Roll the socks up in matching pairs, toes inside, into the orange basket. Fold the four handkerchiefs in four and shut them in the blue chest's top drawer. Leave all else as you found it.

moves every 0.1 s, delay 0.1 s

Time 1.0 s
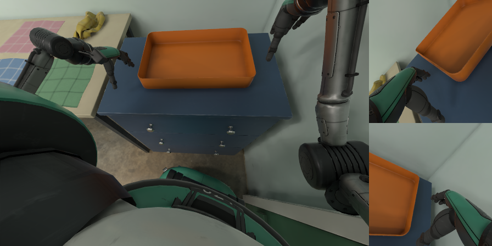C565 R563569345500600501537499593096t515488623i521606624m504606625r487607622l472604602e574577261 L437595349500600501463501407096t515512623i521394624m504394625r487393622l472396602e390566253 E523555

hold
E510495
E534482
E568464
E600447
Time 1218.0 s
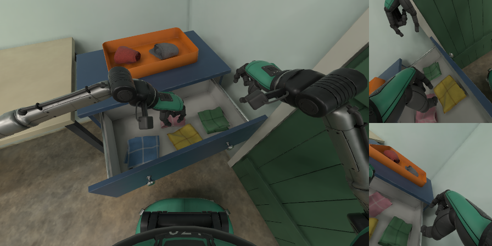C557 R547574330491593536478463590032t515514624i515579626m506543574r490540565l478540559e606585239 L496600317500600501409501458010t515472624i515436625m506456574r490460566l479461560e398557271 E500545

L518499475502501501500
L518499476502501501500
L518500476501501501500
L519503475501501501500
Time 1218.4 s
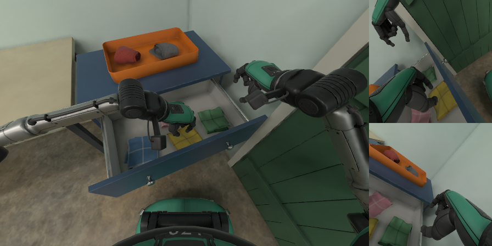C557 R547574330491593536478463590032t515514624i515579626m506543574r490540565l478540559e606585239 L504599306499600503409500459010t515471624i515436625m506456574r490460566l479461560e401559272 E500545

L520507474502500501500
L520508474502500501500e515511506
L518509476502500501500
L512512485502500501500
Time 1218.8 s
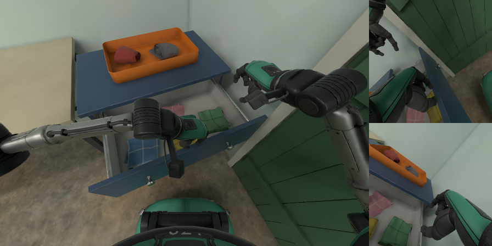C557 R547574330491593536478463590032t515514624i515579626m506543574r490540565l478540559e606585239 L513602295498600505409500460010t515471624i515436625m506456574r490460566l479461560e407564275 E500545

L505515495
L500517501502500500500
L500517501
L500517500502500500500
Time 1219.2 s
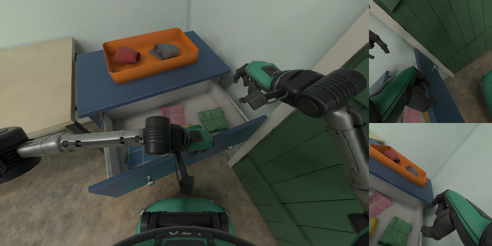C557 R547574330491593536478463590032t515514624i515579626m506543574r490540565l478540559e606586239 L516607292497600507409500459010t515471624i515436625m506456574r490460566l479461560e410568275 E500545

L500516500501500501500
L500510500
hold
hold
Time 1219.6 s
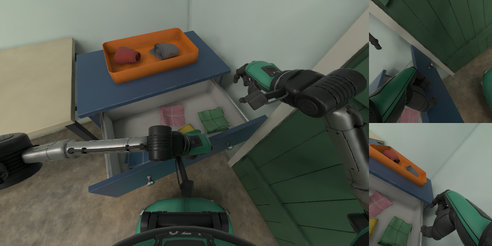C557 R547574330491593536478463590032t515514624i515579626m506543574r490540565l478540559e606586239 L516614292496600509409500459010t515471624i515436625m506456574r490460566l479461560e411570273 E500545

hold
L499500502502501500500
L498500505503501501500
L497500506503500501500
L497500506502500501500
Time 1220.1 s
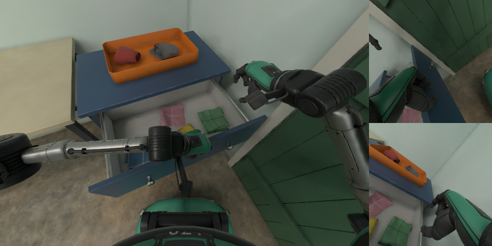C557 R547574330491593536478463590032t515514624i515579626m506543574r490540565l478540559e606586239 L515614293496599511408500460010t515471624i515436625m506456574r490460566l479461560e410570273 E500545

L497500505502500501500
L497500506503500501500
L496501509505500502500
L495501513507500503500
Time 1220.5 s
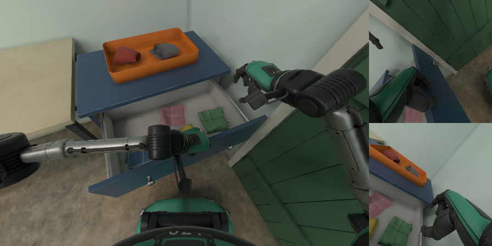C557 R547574330491593536478463590032t515514624i515579626m506543574r490540565l478540559e606586239 L514614296494599514408500460009t516471624i515436625m506456574r490460566l479461560e410570273 E500545

L493501516507500503500i499500501
L493501515507500503500
L493501515507500503500t497500500
L494501514507500504500i499499500
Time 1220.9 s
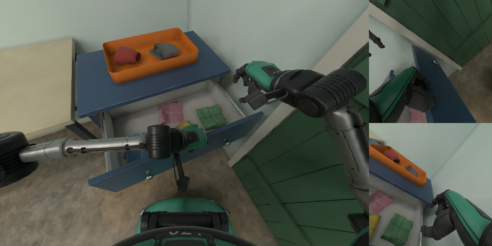C557 R547574330491593536478463590032t515514624i515579626m506543574r490540565l478540559e606586239 L512615301490597523408500461009t516471624i515436626m506456574r490460566l479461560e409569273 E500545

L494501514508499504500
L494501514508499503500t497500500e499497502
L493501515507500503500
L493501515507500503500
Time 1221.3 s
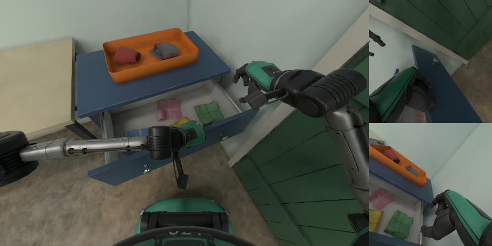C557 R547574330491593536478463590032t515514624i515579626m506543574r490540565l478540559e606586239 L510615306486593533408500460009t516471625i515436626m506456574r490460566l479461560e409568274 E500545

L493501516508500503500
L493501516508500503500i499499499
L493500517507500503500t497500499
L493500517507500503500
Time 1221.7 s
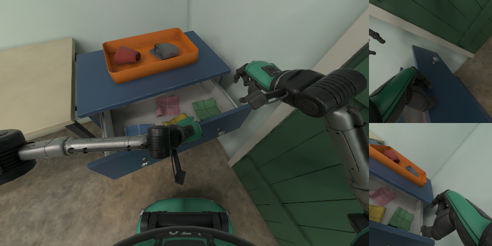C557 R547574330491593536478463590032t515514624i515579626m506543574r490540565l478540559e606586239 L507615313482589543408500460009t516470625i515436625m506456574r490460566l479461560e409568274 E500545

L493501518508500503500t496500499i499499500
L493501518508500503500t498497500i500501500
L493500517507500503500t500491498i501507498m500500498r500500498l500500498
L493500517507500503500t500484496i502513496m500500497r500500497
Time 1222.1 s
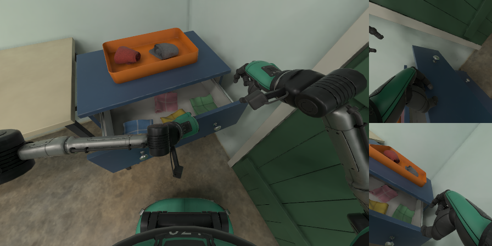C557 R547574330491593536478463590032t515514624i515579626m506543574r490540565l478540559e606586239 L504615320478583551408500460009t516471624i515436625m506456574r490460566l479461560e409567274 E500545

L493501517507501503500t500485495i502512496m500500497r500500497l501500497
L493501517508501503500t499494498i501505499m500500497r500500497
L492501517508500503500t498502500i500499501m500500497r500500497l501499498
L493501516507500503500t497505502i499496502m500500497r500500497l501500498e499497502
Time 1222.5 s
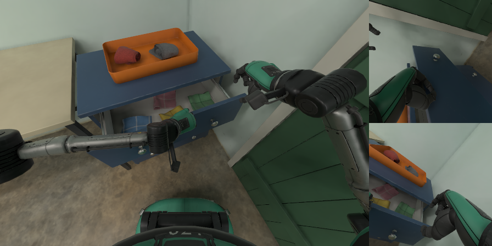C557 R547574330491593536478463590032t515514624i515579626m506543574r490540565l478540559e606586239 L502615326475577558408500461000t518458621i517447621m506456571r490460563l479461557e408567274 E500545

L495501511t498506502i499495502m500500497r500500497l500500498
Lt498506502i499494502m500500497r500499498l500500498
Lt498506501i499495501m500500499l500499499
Lt498506501i499496501m500500501r499499501l500499501
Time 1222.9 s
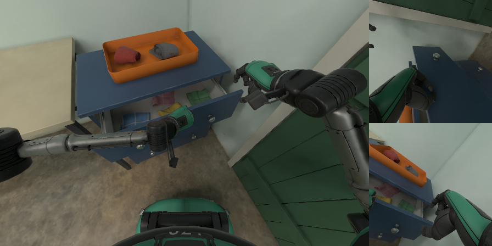C557 R547574330491593536478463590032t515514624i515579626m506543574r490540565l478540559e606585239 L499615331473572564408500461000t517462622i516443624m506456567r490460559l479460554e408566274 E500545

L499500502501499500500i499496501m500500503r499500502l500500502
L496500508503499501500t498504501m500500503r500500503l500501502
L493500515504500502500m500500503r500500503l500501502
L491501519505500502500i499496501
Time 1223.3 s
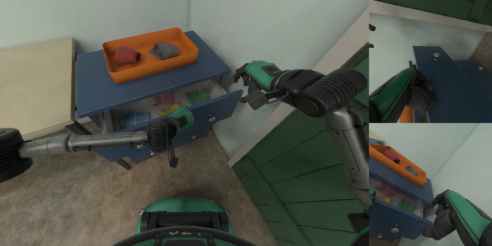C557 R547574330491593536478463590032t515514624i515579626m506543574r490540565l478540559e606586239 L499615331472571565408500460002t517466623i516441624m507456569r490459561l478460555e408567274 E500545

L490501520506500502500t498504501m500500502r500500502l501500502
L491501519506500502500
L491501519505499502500
L491501519505499502500m500500501
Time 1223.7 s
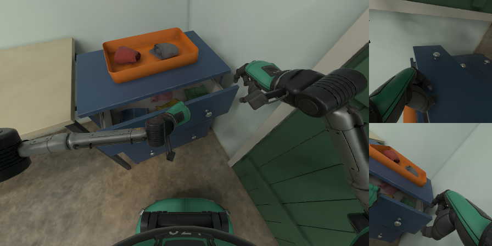C557 R547574330491593536478463590032t515514624i515579626m506543574r490540565l478540559e606586239 L496616339470565570408500460004t516467623i516439625m507456571r490459564l479461558e408566274 E500545

L491501518505500502500t499502501
L491501518506500502500
L491501518506500502500t499501500i500499500
L491501519505500502500
